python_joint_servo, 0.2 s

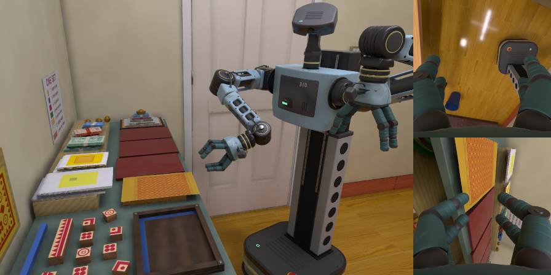R joints 94 -2 -117 94 34 -98 124, 546 5 40, 86 -30 -40, 38 -13 92, 39, tips 19 -26 132, 19 29 132, -19 29 132, -19 -30 132. L joints 12 113 7 103 -63 103 -75, 367 436 235, 0 0 -100, 0 -100 0, 112, tips 19 66 131, 19 -66 131, -19 -66 131, -19 66 131. Torso joints 624. Base. Camera 1050 810 472, -50 -80 -34, -85 53 1
right.servo_j([1.635, -0.029, -2.040, 1.635, 0.592, -1.705, 2.171])
right.gripper.move(0.039)
right.move_thumb(0.019, -0.026, 0.132)
right.move_index(0.019, 0.029, 0.132)
right.move_middle(-0.019, 0.029, 0.132)
right.move_ring(-0.019, -0.030, 0.132)
left.servo_j([0.206, 1.972, 0.129, 1.799, -1.097, 1.796, -1.304])
left.gripper.move(0.112)
left.move_thumb(0.019, 0.066, 0.131)
left.move_index(0.019, -0.066, 0.131)
left.move_middle(-0.019, -0.066, 0.131)
left.move_ring(-0.019, 0.066, 0.131)
torso.move(0.624)
base.move(0.000, 0.000, 0.000)

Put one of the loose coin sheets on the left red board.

right.servo_j([1.563, -0.112, -2.080, 1.491, 0.568, -1.649, 2.180])
right.gripper.move(0.018)
right.move_thumb(0.019, -0.017, 0.131)
right.move_index(0.019, 0.017, 0.131)
right.move_middle(-0.019, 0.017, 0.131)
right.move_ring(-0.019, -0.017, 0.131)
left.servo_j([0.203, 1.976, 0.134, 1.795, -1.093, 1.798, -1.305])
torso.move(0.622)
